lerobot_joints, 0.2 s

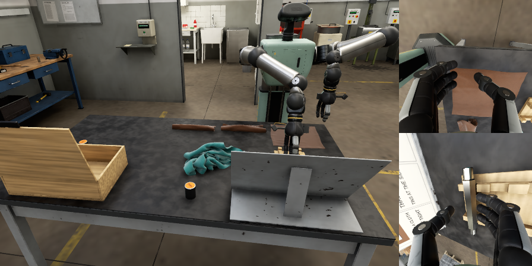R joints 103 3 -126 50 -54 9 -28, 801 -105 67, 45 -5 -89, -88 12 -45, 42, tips 0 -31 145, 23 29 147, 0 29 147, -23 29 146. L joints 120 34 -116 124 -70 16 -10, 433 150 87, -1 0 -100, 99 -13 -1, 32, tips 0 26 145, 23 -24 146, 0 -24 147, -23 -24 146. Torso joints 689. Base. Camera 1741 -428 666, -88 -7 -46, -6 100 -3
{"right_j1.pos": 103.0, "right_j2.pos": 2.9, "right_j3.pos": -126.3, "right_j4.pos": 49.7, "right_j5.pos": -54.4, "right_j6.pos": 9.5, "right_j7.pos": -28.4, "right_grip.pos": 33, "right_thumb_x.pos": 0.0, "right_thumb_y.pos": -30.5, "right_thumb_z.pos": 144.9, "right_index_x.pos": 23.0, "right_index_y.pos": 28.8, "right_index_z.pos": 146.8, "right_middle_x.pos": 0.0, "right_middle_y.pos": 29.2, "right_middle_z.pos": 146.6, "right_ring_x.pos": -23.0, "right_ring_y.pos": 29.1, "right_ring_z.pos": 146.5, "left_j1.pos": 119.7, "left_j2.pos": 34.0, "left_j3.pos": -115.8, "left_j4.pos": 124.2, "left_j5.pos": -69.9, "left_j6.pos": 15.8, "left_j7.pos": -10.1, "left_grip.pos": 25, "left_thumb_x.pos": 0.0, "left_thumb_y.pos": 25.8, "left_thumb_z.pos": 145.3, "left_index_x.pos": 23.0, "left_index_y.pos": -24.1, "left_index_z.pos": 146.4, "left_middle_x.pos": 0.0, "left_middle_y.pos": -23.6, "left_middle_z.pos": 146.7, "left_ring_x.pos": -23.0, "left_ring_y.pos": -24.2, "left_ring_z.pos": 146.4, "t1.pos": 689.5, "forward.pos": 0.0, "left.pos": 0.0, "turn_left.pos": 0.0}

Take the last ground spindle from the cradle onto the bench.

{"right_j1.pos": 102.6, "right_j2.pos": 2.3, "right_j3.pos": -126.2, "right_j4.pos": 49.6, "right_j5.pos": -54.5, "right_j6.pos": 9.2, "right_j7.pos": -28.0, "right_grip.pos": 33, "right_thumb_x.pos": 0.0, "right_thumb_y.pos": -30.6, "right_thumb_z.pos": 144.9, "right_index_x.pos": 23.0, "right_index_y.pos": 28.9, "right_index_z.pos": 146.7, "right_middle_x.pos": 0.0, "right_middle_y.pos": 29.3, "right_middle_z.pos": 146.5, "right_ring_x.pos": -23.0, "right_ring_y.pos": 29.2, "right_ring_z.pos": 146.4, "left_j1.pos": 119.7, "left_j2.pos": 34.0, "left_j3.pos": -115.8, "left_j4.pos": 124.2, "left_j5.pos": -69.9, "left_j6.pos": 15.8, "left_j7.pos": -10.2, "left_grip.pos": 25, "left_thumb_x.pos": 0.0, "left_thumb_y.pos": 25.7, "left_thumb_z.pos": 145.4, "left_index_x.pos": 23.0, "left_index_y.pos": -24.7, "left_index_z.pos": 146.6, "left_middle_x.pos": 0.0, "left_middle_y.pos": -22.8, "left_middle_z.pos": 146.0, "left_ring_x.pos": -23.0, "left_ring_y.pos": -24.0, "left_ring_z.pos": 146.5, "t1.pos": 689.4, "forward.pos": 0.0, "left.pos": -0.1, "turn_left.pos": 0.0}
